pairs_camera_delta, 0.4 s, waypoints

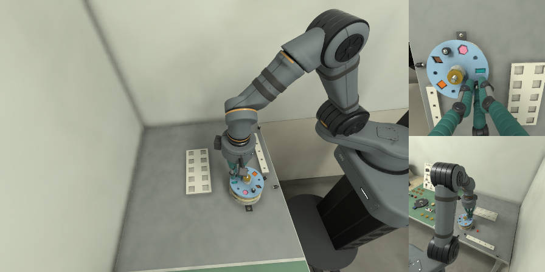R 113 137 699, 8 66 74, -71 56 -42, 12. Base. Camera 711, -9 -66 -74

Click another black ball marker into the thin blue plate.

position x=+0 y=-1 z=-1 rotation rx=+0.0 ry=+0.1 rz=-0.2 grip=-5 | base forward=+0 left=+0 turn_left=+0.0
